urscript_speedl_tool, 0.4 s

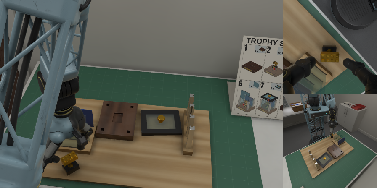R -195 853 626, -3 100 -2, -80 -3 -60, 60, tips 0 -43 176, 30 123 159, 0 40 178, -30 123 159. Camera 963, 2 70 72, 100 -3 0

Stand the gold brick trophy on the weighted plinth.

speedl(in_tool([0.000, 0.000, 0.019, 0.00, 0.00, 0.00]), a=5)
rq_move(155)
set_thumb([0.000, 0.000, 0.000])
set_index([0.000, 0.000, 0.000])
set_middle([0.000, 0.000, 0.000])
set_ring([0.000, 0.000, 0.000])
